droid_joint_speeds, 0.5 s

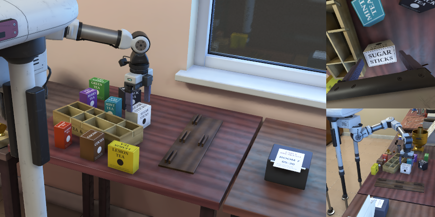R joints -47 106 99 100 75 78 -139, 757 -24 92, 0 -2 -100, 100 -2 0, 100. Torso joints 564. Base. Camera -507 -817 750, 80 44 -41, 50 -86 5

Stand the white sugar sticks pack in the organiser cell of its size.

[0.01, -0.05, 0.06, 0.01, 0.05, -0.05, -0.01, 0.09, 0.000, 0.000, 0.000, 0.000]
